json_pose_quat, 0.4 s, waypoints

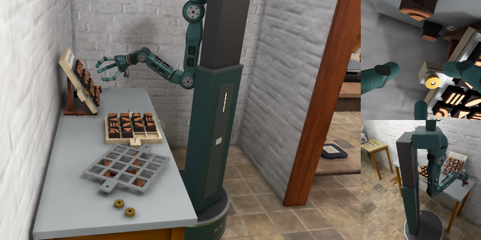R 411 306 125, 36 85 -38, -86 46 22, 62, tips 0 -39 152, 35 20 153, -33 19 152. Base. Camera -1014 1268 637, 60 -69 -41, -72 -69 9
{"arm": {"position": [0.411, 0.306, 0.125], "rotation": [0.423, -0.375, 0.743, 0.359], "gripper": 0.062, "thumb": [0.000, -0.039, 0.152], "index": [0.035, 0.020, 0.153], "middle": [-0.033, 0.019, 0.152]}, "base": [0.000, 0.000, 0.000]}

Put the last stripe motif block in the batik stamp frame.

{"arm": {"position": [0.424, 0.309, 0.125], "rotation": [0.479, -0.556, 0.631, 0.254], "index": [0.034, 0.020, 0.153]}, "base": [0.000, 0.000, 0.001]}
